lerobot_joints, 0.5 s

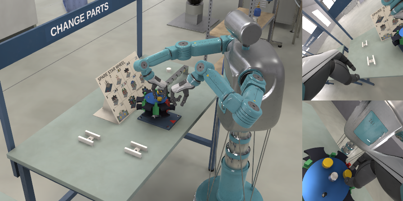R joints 90 -3 -92 35 118 -109 -128, 479 -45 168, 0 1 -100, -98 19 1, 16, tips 15 24 124, 15 68 125, 7 43 73. L joints 114 76 -81 132 82 -87 56, 402 301 346, 0 0 -100, -100 0 0, 6, tips 15 -32 124, 16 -62 125, 6 -44 74. Torso joints 372. Base. Camera 541 1841 1348, -1 -84 -54, -100 0 1
{"right_j1.pos": 89.8, "right_j2.pos": -2.6, "right_j3.pos": -91.9, "right_j4.pos": 34.5, "right_j5.pos": 117.7, "right_j6.pos": -109.3, "right_j7.pos": -128.3, "right_grip.pos": 17, "right_thumb_x.pos": 15.3, "right_thumb_y.pos": 24.0, "right_thumb_z.pos": 123.6, "right_index_x.pos": 15.3, "right_index_y.pos": 67.5, "right_index_z.pos": 124.9, "right_middle_x.pos": 6.5, "right_middle_y.pos": 43.2, "right_middle_z.pos": 73.3, "left_j1.pos": 113.7, "left_j2.pos": 76.2, "left_j3.pos": -80.7, "left_j4.pos": 131.7, "left_j5.pos": 81.5, "left_j6.pos": -87.0, "left_j7.pos": 55.6, "left_grip.pos": 6, "left_thumb_x.pos": 15.3, "left_thumb_y.pos": -31.9, "left_thumb_z.pos": 124.3, "left_index_x.pos": 15.8, "left_index_y.pos": -61.8, "left_index_z.pos": 124.9, "left_middle_x.pos": 6.2, "left_middle_y.pos": -43.8, "left_middle_z.pos": 73.9, "t1.pos": 372.0, "forward.pos": 0.0, "left.pos": 0.0, "turn_left.pos": 0.0}

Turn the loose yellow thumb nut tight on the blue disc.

{"right_j1.pos": 89.2, "right_j2.pos": -2.9, "right_j3.pos": -92.3, "right_j4.pos": 34.3, "right_j5.pos": 116.7, "right_j6.pos": -108.6, "right_j7.pos": -128.5, "right_grip.pos": 0, "right_thumb_x.pos": 15.1, "right_thumb_y.pos": 29.1, "right_thumb_z.pos": 124.5, "right_index_x.pos": 15.0, "right_index_y.pos": 61.1, "right_index_z.pos": 125.4, "right_middle_x.pos": 6.5, "right_middle_y.pos": 43.3, "right_middle_z.pos": 74.4, "left_j1.pos": 113.7, "left_j2.pos": 76.2, "left_j3.pos": -80.6, "left_j4.pos": 131.6, "left_j5.pos": 81.6, "left_j6.pos": -87.0, "left_j7.pos": 55.5, "left_grip.pos": 6, "left_thumb_x.pos": 15.4, "left_thumb_y.pos": -32.3, "left_thumb_z.pos": 124.3, "left_index_x.pos": 15.7, "left_index_y.pos": -61.8, "left_index_z.pos": 124.9, "left_middle_x.pos": 6.3, "left_middle_y.pos": -43.9, "left_middle_z.pos": 73.3, "t1.pos": 372.0, "forward.pos": 0.0, "left.pos": -0.1, "turn_left.pos": 0.0}
